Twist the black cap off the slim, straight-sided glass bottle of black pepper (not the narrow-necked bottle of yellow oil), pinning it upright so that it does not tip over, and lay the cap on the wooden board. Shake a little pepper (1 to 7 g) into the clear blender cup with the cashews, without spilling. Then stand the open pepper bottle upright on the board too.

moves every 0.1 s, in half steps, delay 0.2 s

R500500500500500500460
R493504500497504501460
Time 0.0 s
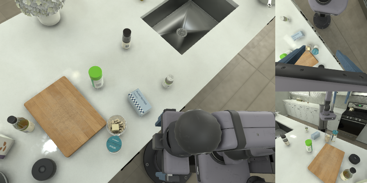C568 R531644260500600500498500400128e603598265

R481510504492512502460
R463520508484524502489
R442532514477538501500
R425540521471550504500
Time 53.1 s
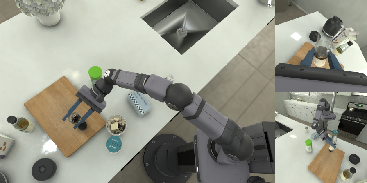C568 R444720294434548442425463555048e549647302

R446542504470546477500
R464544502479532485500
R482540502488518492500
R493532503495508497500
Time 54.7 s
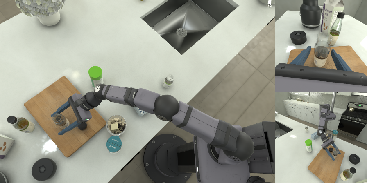C568 R429736295424550458452500588084e542661296

R516490508
R529480515
R539472521
R547464527
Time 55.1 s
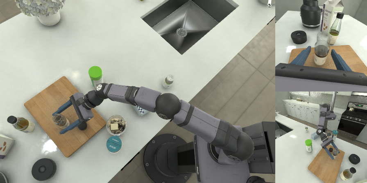C568 R431734296424550458452500588084e543659297

R550456527
R546446524
R537442520
R524442514
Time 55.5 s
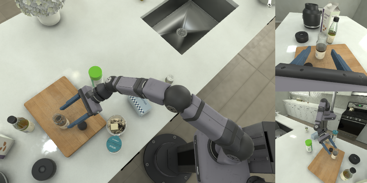C568 R441725302424550459452500588084e548647300

R514448507
R509462504
R504476501
R500488500
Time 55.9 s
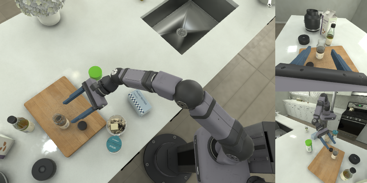C568 R446713305424550459452500588084e554636300

hold
hold
R500500500
hold
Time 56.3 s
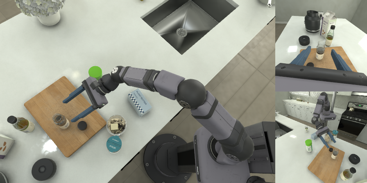C568 R447711305424550458452500588084e555634300

hold
hold
hold
hold
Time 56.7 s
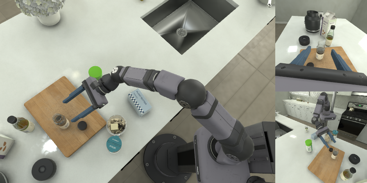C568 R447711305424550458452500588084e555634300

hold
hold
hold
hold
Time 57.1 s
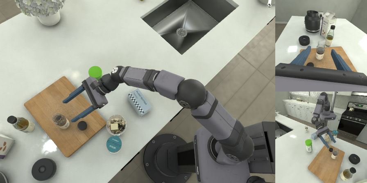C568 R447711305424550458452500588084e555634300

hold
hold
hold
hold
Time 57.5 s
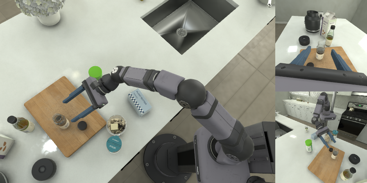C568 R447711305424550458452500588084e555634300

hold
hold
hold
hold
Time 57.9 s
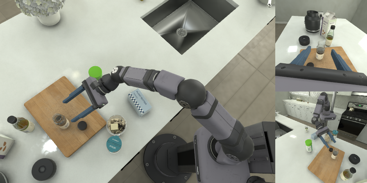C568 R447711305424550458452500588084e555634300

hold
hold
hold
hold
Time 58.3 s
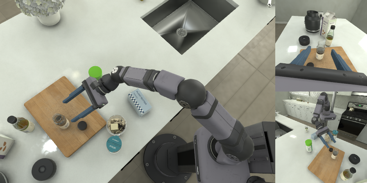C568 R447711305424550458452500588084e555634300

done
